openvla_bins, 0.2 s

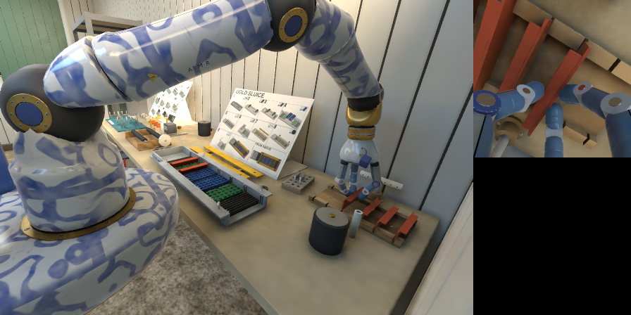R 319 93 582, 6 96 28, -63 -18 76, 15, tips 0 -17 147, 12 9 145, -11 9 146. Base. Camera 348, 4 -92 -38

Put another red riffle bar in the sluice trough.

122 112 122 128 128 128 1 128 128 128 129 128 128 127 127 129 128 128 128
